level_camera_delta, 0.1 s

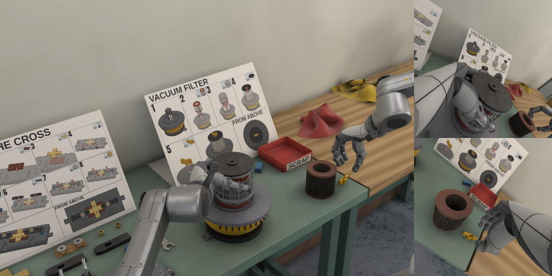R 379 756 1154, 0 100 -1, -63 0 78, 34, tips 14 25 134, 25 75 136, 6 76 135, -11 76 131. L 28 656 976, 75 39 54, 58 1 -81, 97, tips 9 10 133, 25 -102 136, 7 -103 136, -11 -101 132. Base. Camera 1677, -2 49 87, 100 5 0

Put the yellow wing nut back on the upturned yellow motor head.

R500500500500500500499t500500500i500500500 L499500499500500500485t496481503i500509501m499510500r500504500
